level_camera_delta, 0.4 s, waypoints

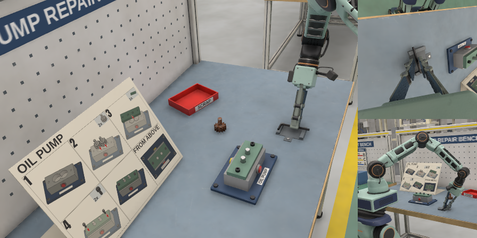R 314 675 886, -25 87 -43, -42 -50 -76, 17. Base. Camera 702, -6 57 82, 99 11 0

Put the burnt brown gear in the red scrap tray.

R494441506503496499501 B500500500
